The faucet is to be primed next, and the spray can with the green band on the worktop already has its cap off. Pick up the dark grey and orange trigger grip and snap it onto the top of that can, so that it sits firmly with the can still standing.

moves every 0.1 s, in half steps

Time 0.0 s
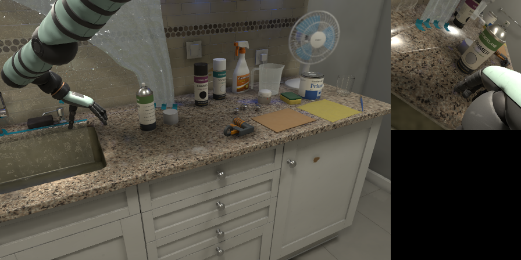C526 R397606486500600500591500541096t515488623i526605624m505606625r484606622l460602603e415526423

hold
B501499501
B505498504
B511496507
B516494511
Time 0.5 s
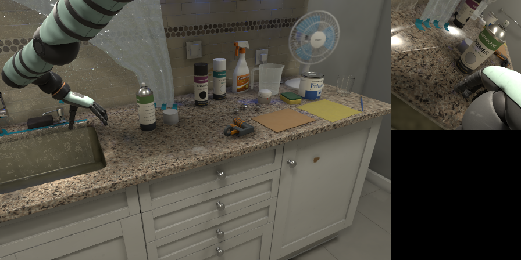C526 R398606485500600500591500542096t515488623i526605624m505606625r484606622l460602603e417526422

B521491515
B526489519
B531487522
B535486525
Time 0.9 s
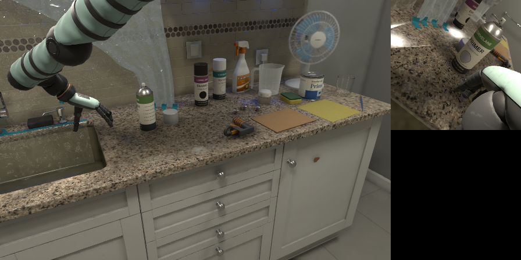C526 R405606480500600500588500547096t515488623i526605624m505606625r484606622l460602603e427526419

B539485528
B544483531
B548481534
B551480537
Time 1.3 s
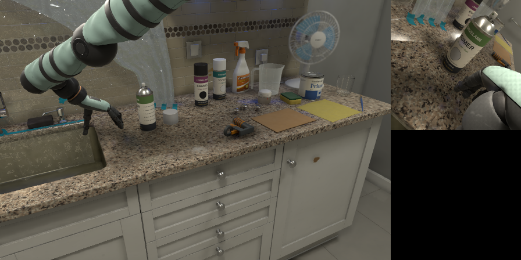C526 R416606474500600500583500555096t515488623i526605624m505606625r484606622l460602603e444526414

B554479539
B558478541
B561477543
B563476545
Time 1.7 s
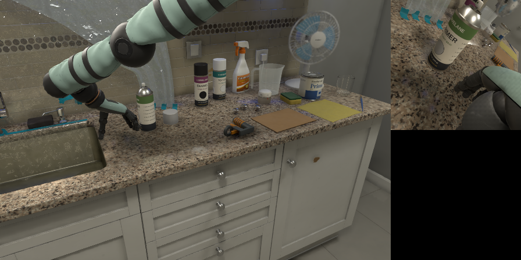C526 R432606466500600500576500565096t515488623i526605624m505606625r484606622l460602603e467526411

B564476546
B566475547
B567475548
B568474548
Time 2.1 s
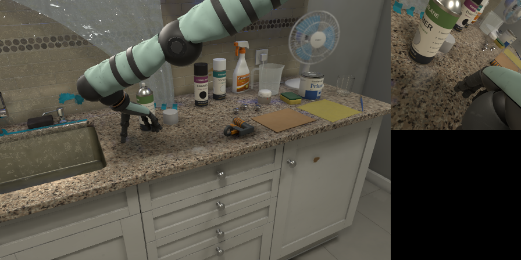C526 R451606460500600500565500576096t515488623i526605624m505606625r484606622l460602603e494526411

B568474548
B567475548
B567475548
B566475547
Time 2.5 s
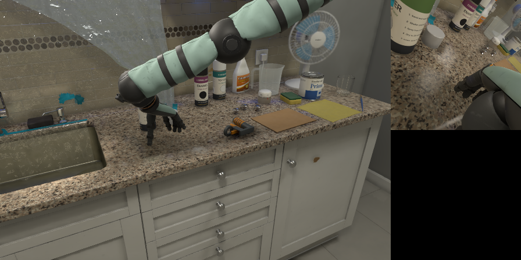C526 R471606457500600500553500585096t515488623i526605624m505606625r484606622l460602603e521526415

B565476546
B563476545
B561477543
B558478541
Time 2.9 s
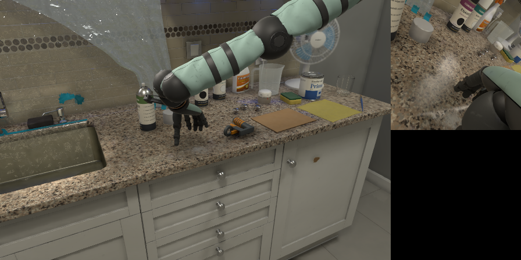C526 R491606457500600500541500591096t515488623i526605624m505606625r484606622l460602603e546526422

B555479539
B551480537
B548481535
B544482532
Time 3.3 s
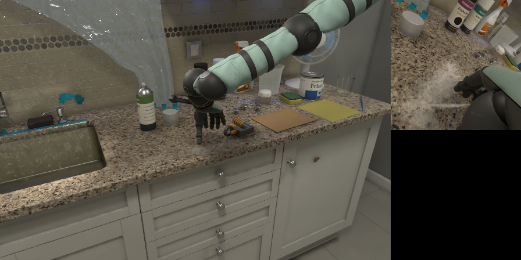C526 R504606459500600500532500595096t515488623i526605624m505606625r484606622l460602603e566526430

B540484529
B536486526
B531488522
B526489519
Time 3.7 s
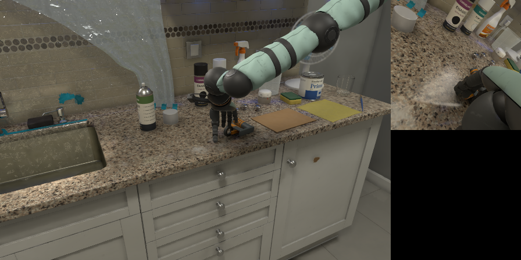C526 R517606462500600500523500597096t515488623i526605624m505606625r484606622l460602603e579526438

B522491516
B517493512
B511495508
B506497504
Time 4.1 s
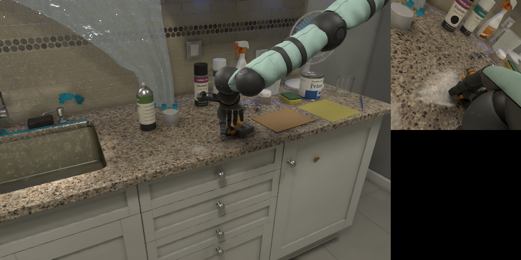C526 R522606463500600500519500598096t515488623i526605624m505606625r484606622l460602603e585526442

hold
hold
hold
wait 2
Rr500499500
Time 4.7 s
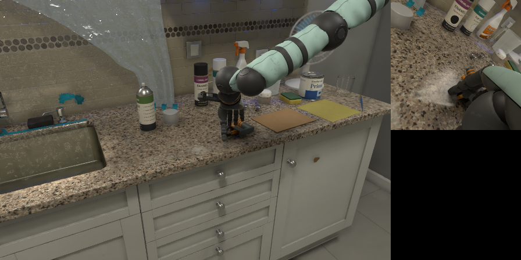C526 R523606463500600500519500598096t515488623i526605624m505606625r484606622l460602603e585526442

Rr502482501l501495503
Rr504452489l507468506
Rr505439461l512441488
Rr503459450l511446461
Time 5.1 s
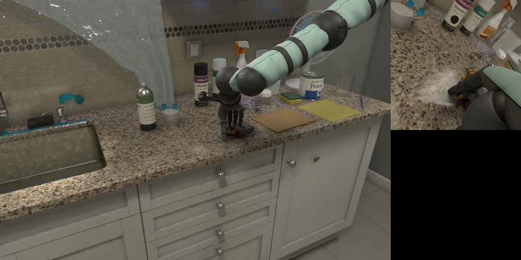C526 R523606463500600500519500598096t515488623i526605624m505606625r489546596l471551601e585526442

Rr500485459l505473452
Rl500495470
Rl500500492
Rt500501500i500499500m500499500l500500498
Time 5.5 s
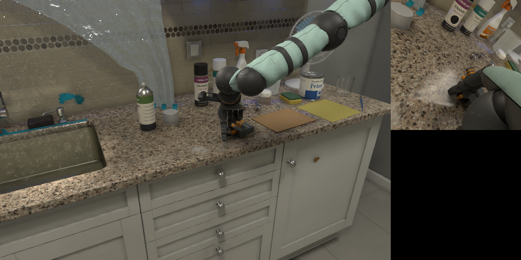C526 R523606463500600500519500598096t515488623i526605624m505606625r489540567l473537561e585526442

R501500491503496501500t500503501m500498500r500500499l500501498
R504500480507490502500t500514503i499493502m500492500r500500498l500500497
R507502464514484504500t500501500i500499500m500498500r500500499l500500499
R510502454518478504500i500501500m500501500r500500501
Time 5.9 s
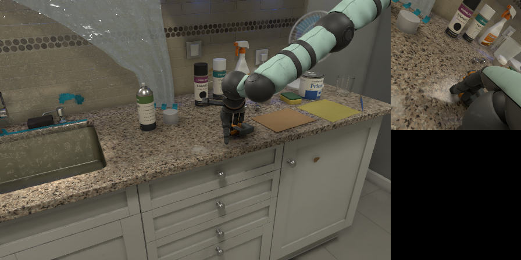C526 R523606458498600507509493599092t515494625i526601625m505602625r489540565l473537559e587526438

R513502447518474504500r500500501
R516504448520472504500
R516506448520470504500t500499500
R517504450518470504500
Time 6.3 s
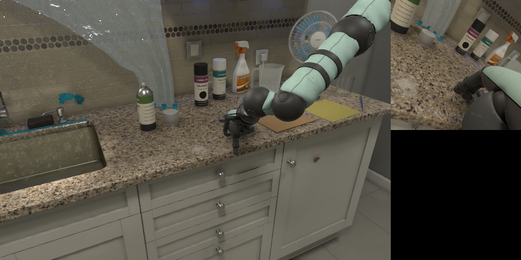C526 R527607447492597521488478597096t515490623i526604625m505604625r489540566l473537559e594528428

R520508455520470502500
R520510455519470500500
R520510455518470498500
R524512460518470496500e538518476
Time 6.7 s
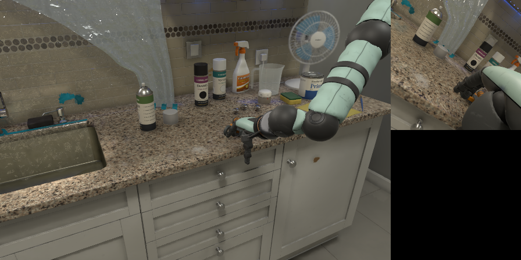C526 R531609437486594532466465587096t515490624i526604625m505604625r489540566l473537559e602530421

R522514461518470496500
R526518466517470494500e539524484
R526518466517470494500e541530490
R529524469516470492500e539526491
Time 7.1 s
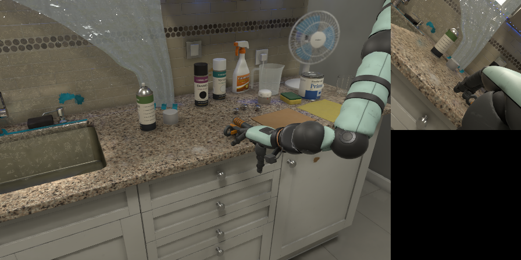C526 R537612430482589541445456571096t515490624i526604625m505604625r489540566l473537559e610535417

R527524467518470490500e526500478
R530526471518470490500e520486472
R533528472516472490500e524496479
R534532476517472488500
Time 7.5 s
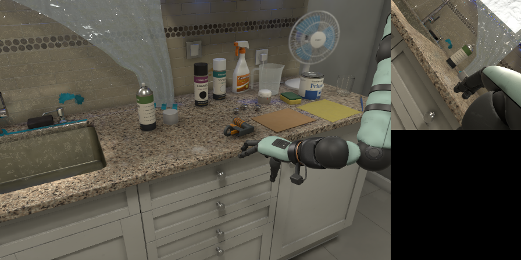C526 R544618424479585548428454551096t515490624i526604625m505604625r489540566l473537559e616535412

R536534477517472488500
R539534478517472488500
R541536477516472486500
R542540479516472484500
